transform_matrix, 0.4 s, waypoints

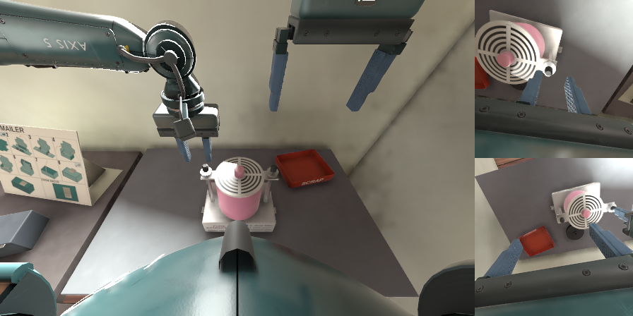R 333 -115 449, 0 0 -100, 0 100 0, 110. L 372 92 295, 0 1 -100, 0 100 1, 38. Base. Head 0 46. Camera 110 0 558, 70 0 -72, 0 -100 0
right matrix: -1.000 0.000 0.000 0.333 0.000 1.000 0.000 -0.115 0.000 0.000 -1.000 0.449; gripper: 0.110
left matrix: -1.000 0.001 -0.002 0.372 0.001 1.000 0.008 0.092 0.002 0.008 -1.000 0.295; gripper: 0.038
base: 0.000 0.000 0.000
head: 0.000 0.801

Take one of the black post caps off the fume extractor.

left matrix: -1.000 -0.001 0.000 0.380 -0.001 1.000 -0.001 0.083 0.000 -0.001 -1.000 0.284; gripper: 0.037
